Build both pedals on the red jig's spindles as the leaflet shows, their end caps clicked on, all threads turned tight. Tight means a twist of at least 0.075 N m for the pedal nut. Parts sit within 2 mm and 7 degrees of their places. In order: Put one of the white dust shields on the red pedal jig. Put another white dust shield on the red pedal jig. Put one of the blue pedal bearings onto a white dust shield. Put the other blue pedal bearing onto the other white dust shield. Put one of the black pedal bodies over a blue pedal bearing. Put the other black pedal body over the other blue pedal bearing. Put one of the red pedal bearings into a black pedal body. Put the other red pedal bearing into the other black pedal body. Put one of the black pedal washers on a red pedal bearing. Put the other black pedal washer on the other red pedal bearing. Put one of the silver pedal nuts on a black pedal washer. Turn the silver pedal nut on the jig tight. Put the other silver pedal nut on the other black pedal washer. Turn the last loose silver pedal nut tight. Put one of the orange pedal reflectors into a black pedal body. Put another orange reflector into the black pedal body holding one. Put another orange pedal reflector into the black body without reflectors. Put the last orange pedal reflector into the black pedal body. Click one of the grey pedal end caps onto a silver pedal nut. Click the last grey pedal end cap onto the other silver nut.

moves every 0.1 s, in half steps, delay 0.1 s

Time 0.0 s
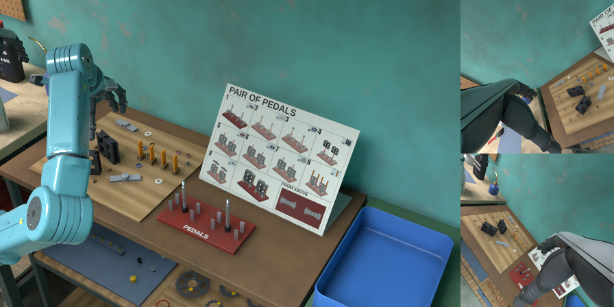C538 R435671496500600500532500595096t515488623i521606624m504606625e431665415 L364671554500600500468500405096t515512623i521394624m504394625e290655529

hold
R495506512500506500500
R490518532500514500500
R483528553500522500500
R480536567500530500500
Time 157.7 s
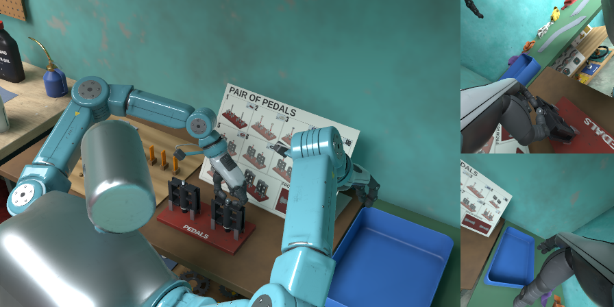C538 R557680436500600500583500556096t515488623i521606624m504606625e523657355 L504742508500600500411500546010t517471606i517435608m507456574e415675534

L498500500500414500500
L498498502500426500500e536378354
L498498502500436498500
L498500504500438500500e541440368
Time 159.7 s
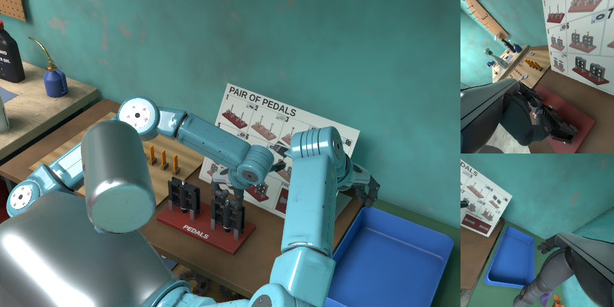C538 R557680436500600500583500556096t515488623i521606624m504606625e523657355 L503741507500600501570501429010t517471606i517435608m507456574e453676505

hold
L500502500t500497501i500504500e499510510
Lt500495501i501505500e499514514
Lt500496500i501506499
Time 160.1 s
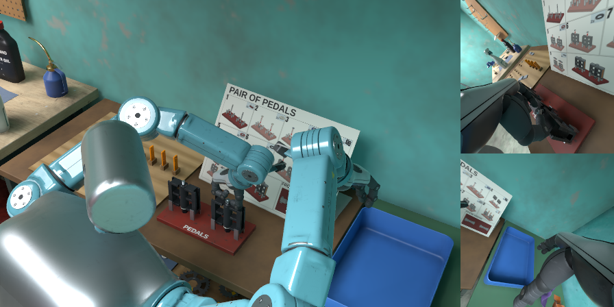C538 R557680436500600500583500556096t515488623i521606624m504606625e523657355 L503742507500600500570500429008t517470606i518437608m507456574e453677506

Lt500497500i501506500e502510508
Lt500503500i500505500
L500502502500506500500i500501500e497514516
L500502502500544500500t500500498i500502498m500500499e484524543
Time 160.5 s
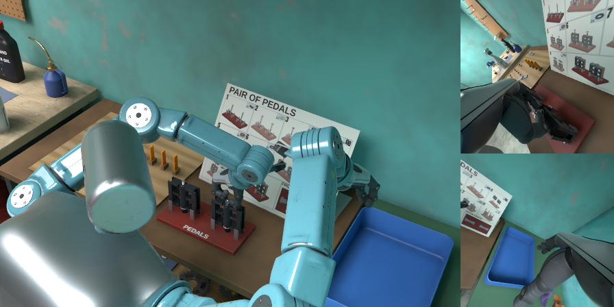C538 R557680436500600500583500556096t515488623i521606624m504606625e523657355 L503741507500600500570500429004t517468607i518442609m507456574e453679508

L500502502498586500500t501495497i501504496m500500497e466526566
L500498502500606500500t501493496i501506496e451492555
L502498502500610498500t501495498m500500497
L502500502500612500500t500494498i501506498m500500497
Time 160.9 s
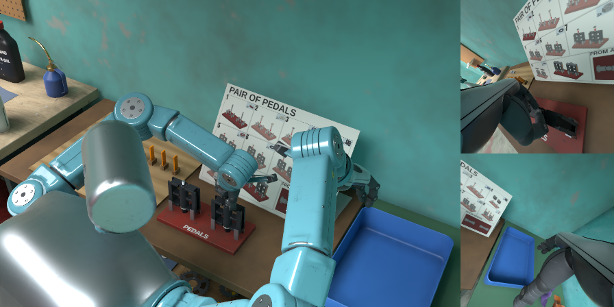C538 R557680436500600500583500556096t515488623i521606624m504606625e523657355 L503742508500600500517500402003t518467606i519442607m507456571e444680520

L502500502500612500500i501507497m500500497
L502500502500610500500t500494497m500500497
L502500502500610500500m500500497
L502502502500610502500
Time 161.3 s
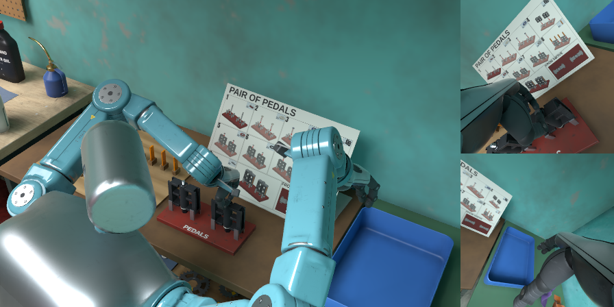C538 R557680436500600500583500556096t515488623i521606624m504606625e523657355 L503742508500600500441500419002t518467606i518443608m507456568e428682533

L502502502500610502500m500500497e423538550
L502502502498606500500
L502500502498600500500
L504500502498596500500m500499498
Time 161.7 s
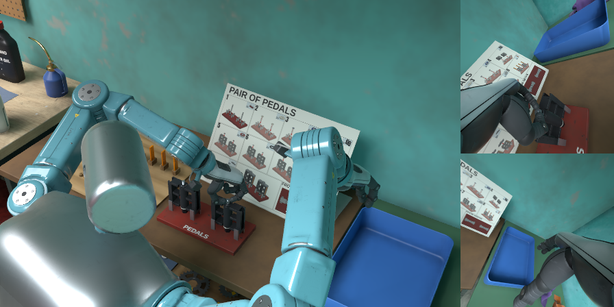C538 R557680436500600500583500556096t515488623i521606624m504606625e523657355 L503742508500600501401500485002t518466606i518442608m507456565e415691541

L504500502498592500500
L504500502498594500500e520560507
L504502502498600502500
L504502500498604502500
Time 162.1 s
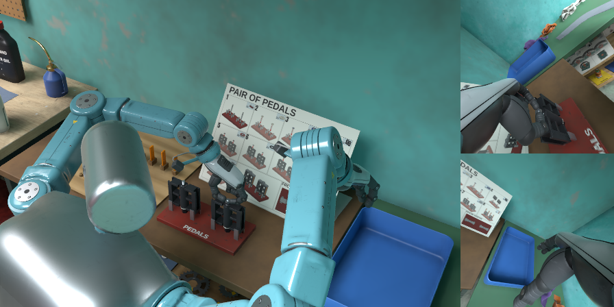C538 R557680436500600500583500556096t515488623i521606624m504606625e523657355 L504742508500600501414500551003t519466606i518443608m507455563e418702543

L502502498498608502500
L502502498498610502500
L502502498498612502500e599504447
L500502498500612502500
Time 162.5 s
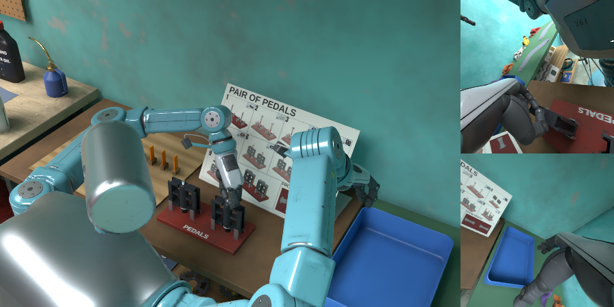C538 R557680436500600500583500556096t515488623i521606624m504606625e523657355 L504742507501600501474500597002t519466606i518442608m507455563e435708536

L500502498500612502500e598480423
L500502498500608504500e585466417
L498502498500590504500e566454426
L498502498500574502500e546442434
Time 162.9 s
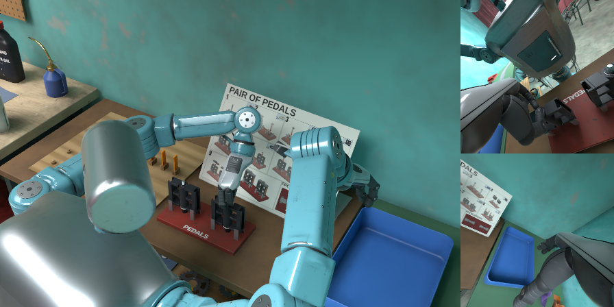C538 R557680436500600500583500556096t515488623i521606624m504606625e523657355 L504742507501600500549499587002t518466606i518442608m507455563e452701521

L498502498500566502500e536434430
L500502498502564502500e535438420
L500500500502564502500e533448418
L500500500500566500500e524458431
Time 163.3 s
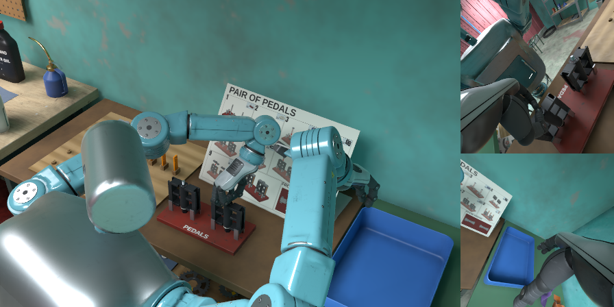C538 R557680436500600500583500556096t515488623i521606624m504606625e523657355 L503742507500600500584500554002t518466606i518442608m507455563e459689507

L500500502500554500500
L500500502500530500500
hold
hold
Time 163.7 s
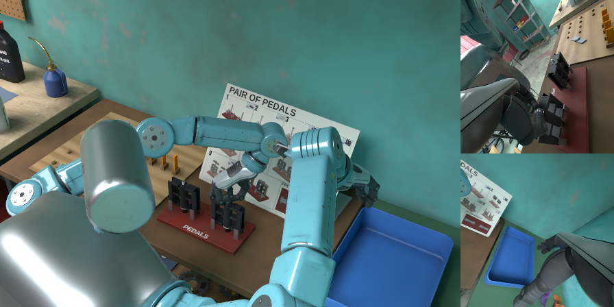C538 R557680436500600500583500556096t515488623i521606624m504606625e523656355 L503742507500600499597500526002t518466606i518442608m507455563e460686501

hold
Lt500496498i501506497
L502500500502500500500t500498499i501502499
Lt500501500i500499500
L502500500500492500500t500502500
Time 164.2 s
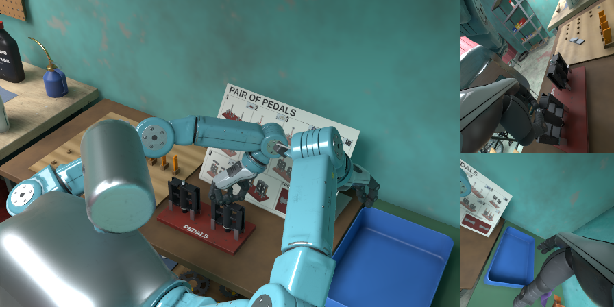C538 R557680436500600500583500556096t515488623i521606624m504606625e523656355 L503742507500600500597500525002t517466606i518442608m507455563e460686501

L502500500500454500500t500503501i499498500
L502502500500414500500t500503500i499498500e477518553
L502502500498392500500t500504500i499494499m500500501e457520586
L502500502498388500500m500501505e438514599
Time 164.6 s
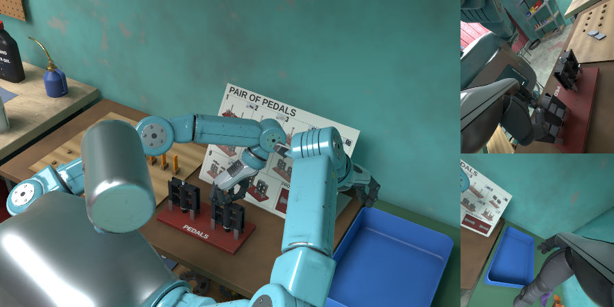C538 R558680436500600500583500556096t515488623i521606624m504606625e523657355 L504742507500600501579499561007t517469606i518439608m507455563e456689511

L502498502498388500500m500502507e422512602
L500498500498388500500i500499500m500502508e408518601
L500498502498388500500t500500501m499500506e399526595
L502496504500388498500m499499504
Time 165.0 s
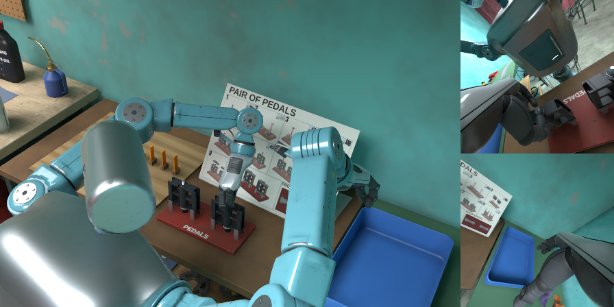C538 R557680436500600500583500556096t515488623i521606624m504606625e523657355 L504742507499600501510499599011t517471606i517434607m507457571e438692531

L502498502500388498500
L500498500500388498500
L498498500498388498500m500500501
L498498500498388496500e439404479
